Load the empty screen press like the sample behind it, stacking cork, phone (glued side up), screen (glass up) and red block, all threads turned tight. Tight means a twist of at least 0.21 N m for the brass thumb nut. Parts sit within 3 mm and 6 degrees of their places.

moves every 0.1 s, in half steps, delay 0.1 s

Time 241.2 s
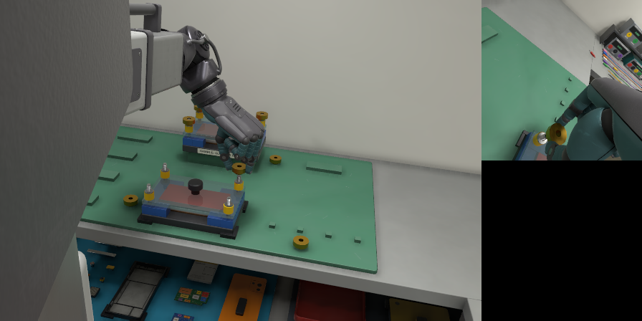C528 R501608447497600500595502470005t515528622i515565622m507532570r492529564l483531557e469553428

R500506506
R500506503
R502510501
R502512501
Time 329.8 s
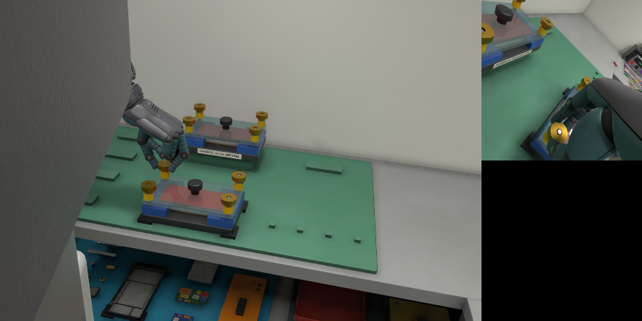C528 R465614455500600501600500492018t515531621i524563623m505564622r492528565l483531556e437558428

R502498501500530500500
hold
hold
R502500501t504519493i498487497m500492497
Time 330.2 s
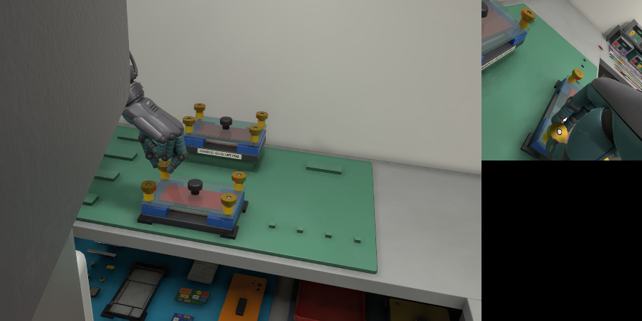C528 R465614455500600501597500476018t516531621i524564623m505564622r492528565l483531556e437558434

Rt502507498i499496499m500497499r500500499
Rt500499500i500501500m500501500r500500499
Rr499500500
Rt501500500i500501500m500501500r499500500
R502496501t501500500m500501500r500500499
R502478501t501498500i499503500m500503500r501500500
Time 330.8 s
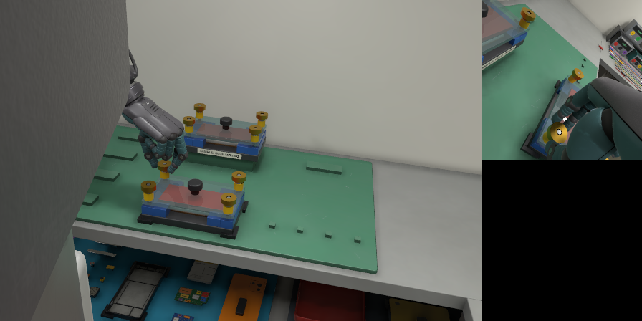C528 R465614455500600501597500476022t515528622i524566623m505565622r492528565l483531556e437558434

R502458501t500493500i499507500m500508500r500500503l500499504
R499454502t499493500m501508500r500501506l500500505
R500464500t499495500m501504500l500501509
R502480501t499499500l500501508
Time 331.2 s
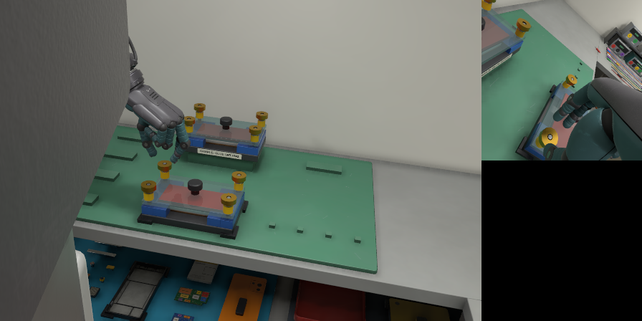C528 R465607455500600501597501476034t516523622i524572623m505573622r492529568l483530559e437552434

Rr499501503l500500503
Rr499501503l500500502
Rr499501503l500501502
Rr500501503 B499500500
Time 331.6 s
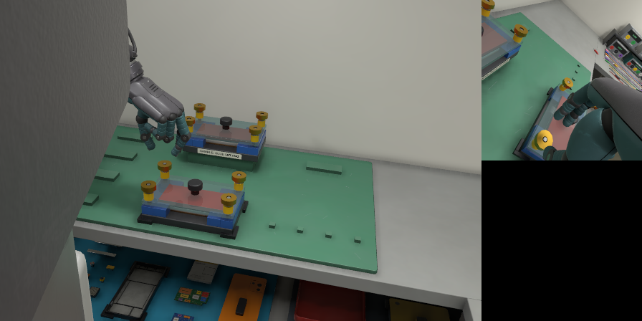C528 R465604455500600501597500476036t515522622i524573623m506573622r492530574l482531565e437550434

Rr500501503l500501502 B491502500
Rl500501502 B476506500
Rl500501504 B463510500
Rl500500503 B458511500
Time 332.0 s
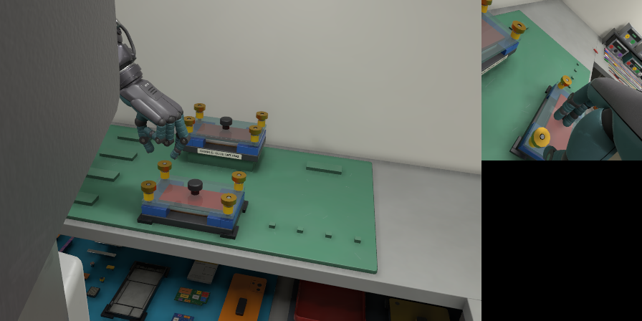C528 R464605452500600500597500476036t515522622i524573623m506573622r491531577l482532568e436550429

Rl500500501 B462509500
Rl500500501 B475506499
R502504507
hold
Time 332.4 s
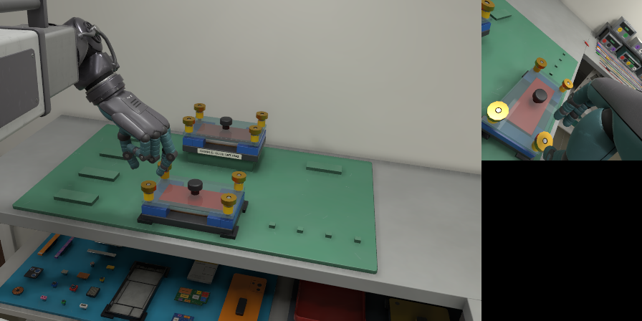C528 R461604435500600501597500476036t515522622i524573623m506573622r491531578l482532570e433550414

hold
hold
hold
hold
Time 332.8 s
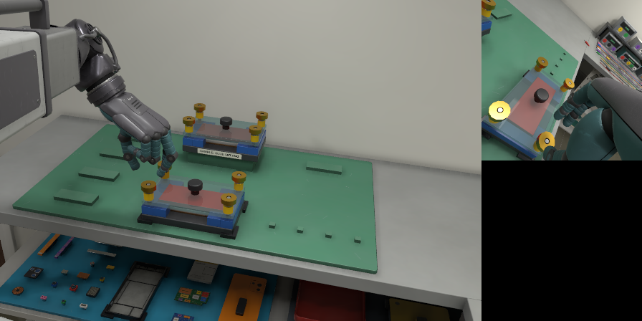C528 R461605436500600501597500476036t515522622i524573623m506573622r491531578l482532570e433550414

hold
R507492501500482500500t500499500i500501500m500501501
R514486499500462500500t500496500i500504500m500504501
R521486497500442500500m500504500
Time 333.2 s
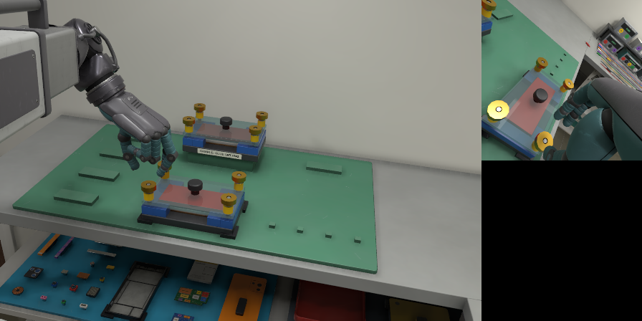C528 R461604436500600501597500477036t515522622i524573623m506573622r491531578l482532570e434550412

R527492497500426500500
R529498496500418500500
R529500496500416500500
R529502496500416500500
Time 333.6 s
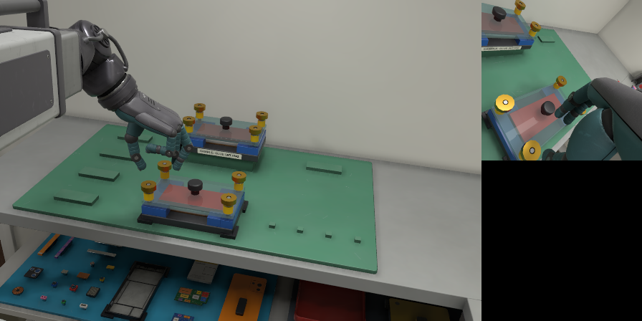C528 R466602435499600500595501530044t515518622i524577623m506577623r491531578l482532570e440548398

R528502495502416501500
R531504495503416500500
R531504495503416500500
R531504495502416501500
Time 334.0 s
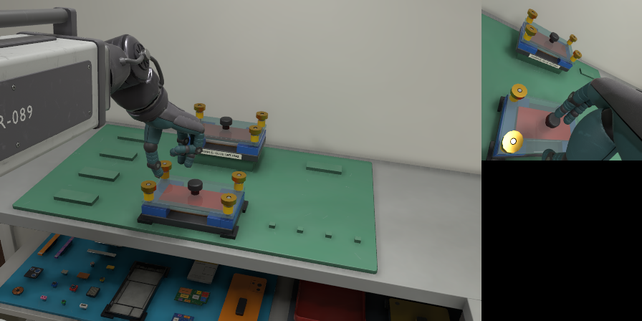C528 R472602433499600499560501580044t515518622i524577623m506577623r491531578l482532570e454548386

R529504496502418501500
R529506496502416501500
R529506496502416501500
R529506496502416501500
